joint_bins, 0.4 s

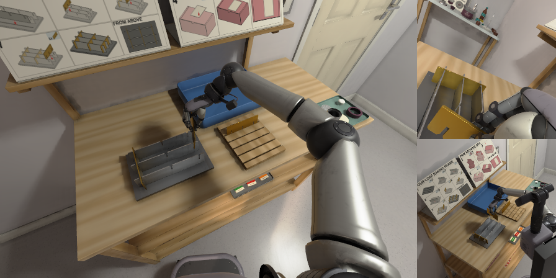R joints 89 30 92 71 -47 -72 -46, 510 19 145, -30 15 -94, 7 99 13, 0, tips 12 33 105, 21 42 105, 7 44 106, -9 37 47. Torso joints 782. Base. Head -4 53. Camera 126 -7 587, 60 -4 -80, -7 -100 0

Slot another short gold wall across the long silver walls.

128 89 126 112 133 107 103 2 128 128 128 128 128 128 128 128 128 128 128 128 128 128 128 128 128 128
